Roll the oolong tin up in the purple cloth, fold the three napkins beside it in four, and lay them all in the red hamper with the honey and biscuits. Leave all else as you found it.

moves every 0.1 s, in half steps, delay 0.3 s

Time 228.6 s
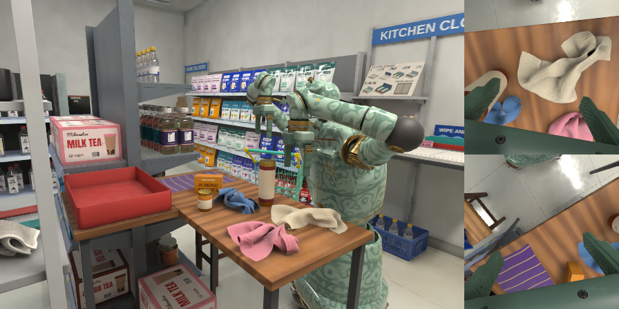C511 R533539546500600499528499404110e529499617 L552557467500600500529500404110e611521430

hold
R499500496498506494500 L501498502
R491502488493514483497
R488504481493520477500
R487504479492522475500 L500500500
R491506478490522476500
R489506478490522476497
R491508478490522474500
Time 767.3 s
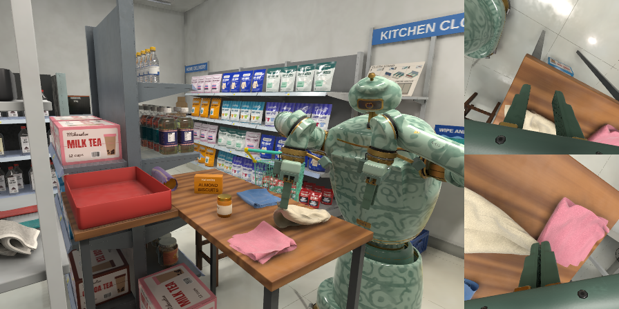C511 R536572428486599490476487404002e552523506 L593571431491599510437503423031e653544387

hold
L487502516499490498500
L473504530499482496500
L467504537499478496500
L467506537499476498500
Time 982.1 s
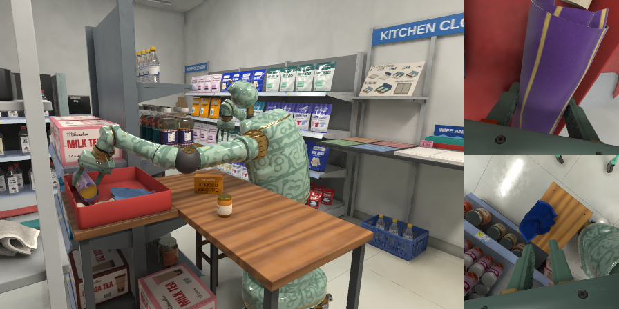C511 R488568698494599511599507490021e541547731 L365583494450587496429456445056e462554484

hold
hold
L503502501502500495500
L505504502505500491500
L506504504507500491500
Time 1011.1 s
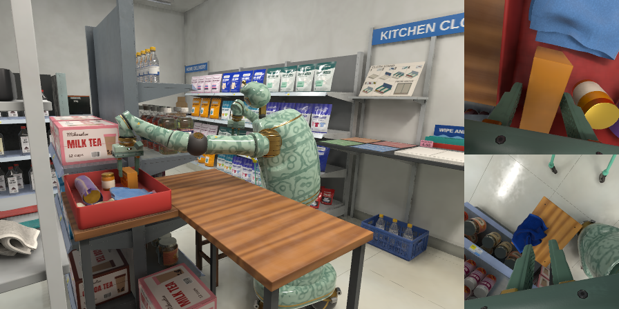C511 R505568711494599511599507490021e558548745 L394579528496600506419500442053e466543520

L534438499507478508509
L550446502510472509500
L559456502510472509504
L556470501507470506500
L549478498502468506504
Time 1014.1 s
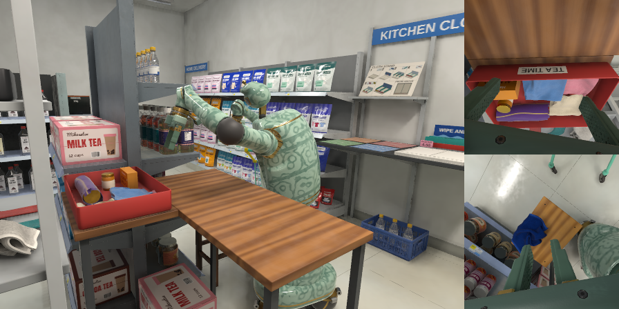C511 R505568711494599511599507490041e558548745 L437550521469593478537491407110e499528483

hold
hold
hold
R502500499500500500530
hold
hold
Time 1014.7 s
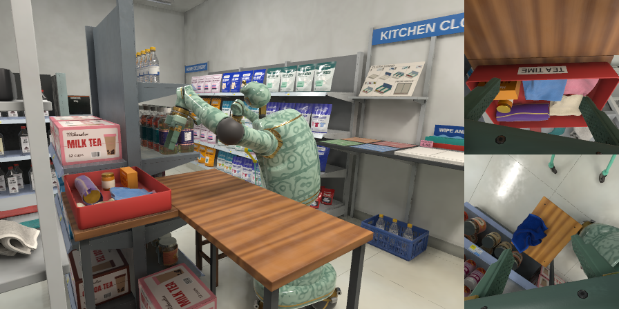C511 R505568711494599511599507490080e558547745 L437550521469593479537491407110e499528483

hold
hold
hold
hold
hold
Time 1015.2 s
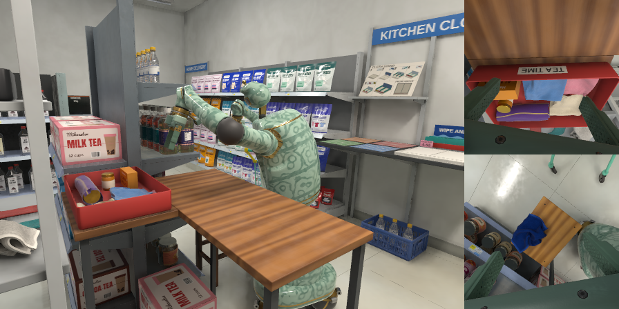C511 R505568711494599511599507490110e558548745 L437550521469593479537491407110e499528483

hold
hold
hold
hold
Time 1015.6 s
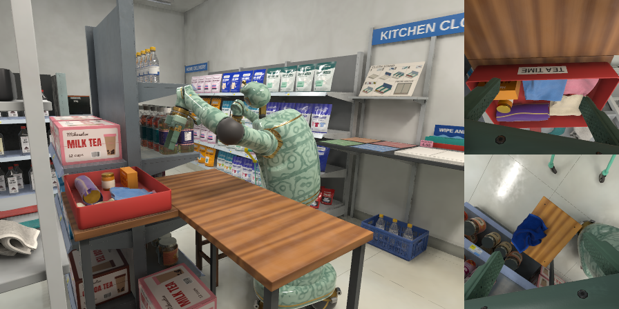C511 R505568711494599511599507490110e558548745 L437550521469593479537491407110e499528483

hold
hold
hold
hold
hold
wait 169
done
